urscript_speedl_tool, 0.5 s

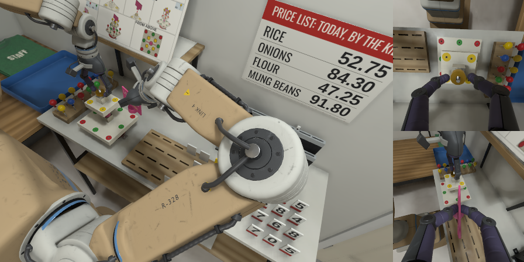R -139 456 471, -47 72 51, 74 0 68, 0, tips 0 -7 145, 0 8 146. L -283 546 592, 0 100 0, -91 0 41, 34, tips 0 26 145, 0 -25 146. Base. Camera 1617, 9 77 63, 99 -12 0

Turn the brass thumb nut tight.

speedl(in_tool([0.000, 0.000, 0.000, 0.00, 0.00, 0.00]), a=5) # right
rq_move(254) # right
set_thumb([0.000, 0.000, 0.000]) # right
set_index([0.000, 0.000, 0.000]) # right
speedl(in_tool([0.000, -0.001, 0.000, 0.00, 0.00, 0.04]), a=5) # left
rq_move(199) # left
set_thumb([0.000, -0.007, 0.000]) # left
set_index([0.000, 0.007, 0.000]) # left
set_base([0.000, 0.000, 0.000])
